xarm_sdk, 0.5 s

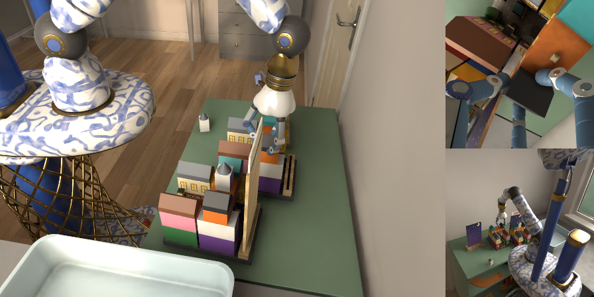R 539 -97 177, -12 -2 -99, 99 -12 -11, 39, tips 0 -21 146, 26 15 146, -28 15 148. Base. Camera 487 -688 649, -7 76 -65, 100 7 -1
arm.set_servo_cartesian([538.9, -97.5, 176.8, -173.5, 2.1, 83.6])
arm.set_gripper_position(234)
arm.move_thumb(0.0, -21.3, 146.4)
arm.move_index(25.6, 14.7, 145.9)
arm.move_middle(-28.3, 14.8, 148.4)
base.move(0.0, 0.0, 0.0)

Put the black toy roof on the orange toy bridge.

arm.set_servo_cartesian([539.0, -97.4, 175.8, -173.5, 2.0, 83.6])
arm.set_gripper_position(291)
arm.move_thumb(0.0, -27.6, 146.4)
arm.move_index(30.9, 17.7, 145.8)
arm.move_middle(-32.8, 17.5, 148.1)
